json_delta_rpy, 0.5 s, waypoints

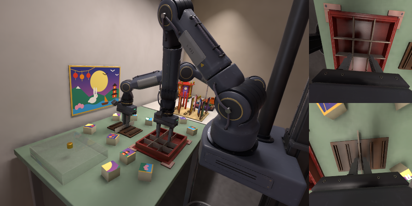R 597 126 33, 0 0 -100, 100 6 0, 14. L 346 115 44, 0 0 -100, 100 6 0, 54. Base. Camera 27 704 404, 53 -80 -27, -81 -58 10

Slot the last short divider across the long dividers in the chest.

{"right": {"position": {"x": 0.7, "y": -0.3, "z": -0.1}, "grip": 0.00}, "left": {"position": {"x": 0.0, "y": 0.0, "z": -5.5}, "rotation": {"roll": -0.1, "pitch": 0.1, "yaw": 0.0}}, "base": {"forward": 0.1, "left": 0.0, "turn_left": 0.0}}
